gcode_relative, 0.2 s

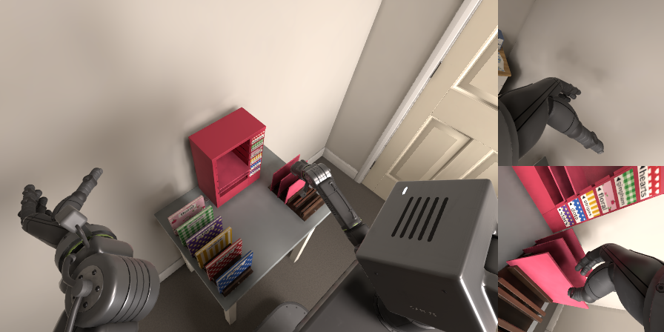R 472 -386 163, 0 -42 -91, 100 0 0, 30, tips 12 18 105, 20 60 106, 5 60 105, -8 33 55, -18 32 50. L 491 272 732, 86 -50 -12, -47 -86 21, 81, tips 13 10 103, 18 -89 104, 3 -89 105, -11 -90 102, -24 -88 86. Base. Camera 153 225 1076, 43 -42 -80, -66 -75 4

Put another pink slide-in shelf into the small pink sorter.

T1 G91 G1 X0.6 Y-0.6 Z-12.3 A-0.5 B0.2 C0.0 S18.2
T1 M100 (thumb) -0.1 6.0 0.0
T1 M100 (index) 0.0 -7.0 0.0
T1 M100 (middle) 0.5 -5.8 0.0
